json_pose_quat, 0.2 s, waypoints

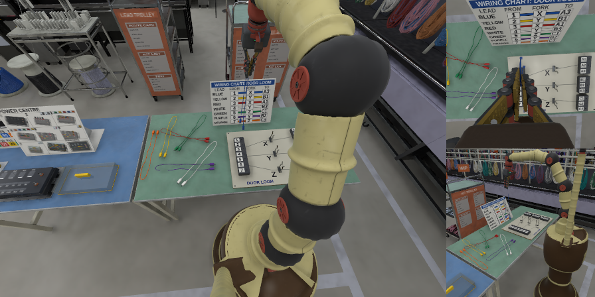R 667 -76 485, 17 -3 -98, -15 -99 0, 2. Base. Head -13 57. Camera 46 176 895, 52 -12 -84, -22 -98 0
{"arm": {"position": [0.667, -0.076, 0.485], "rotation": [0.007, 0.993, -0.073, 0.087], "gripper": 0.002}, "base": [0.000, 0.000, 0.000], "head": [-0.219, 0.999]}

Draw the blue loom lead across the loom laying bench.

{"arm": {"position": [0.667, -0.076, 0.486], "gripper": 0.000}}
